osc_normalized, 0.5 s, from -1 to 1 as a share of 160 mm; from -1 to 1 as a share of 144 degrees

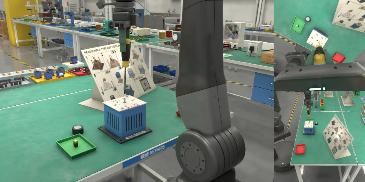R 367 -324 317, 0 0 -100, 1 -100 0, 31. Base. Camera 86 553 469, 25 -91 -32, -96 -26 1

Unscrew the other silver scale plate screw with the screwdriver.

[-0.021, 0.145, -0.002, -0.001, -0.001, -0.414, 0.61, 0.000, 0.000, 0.000]
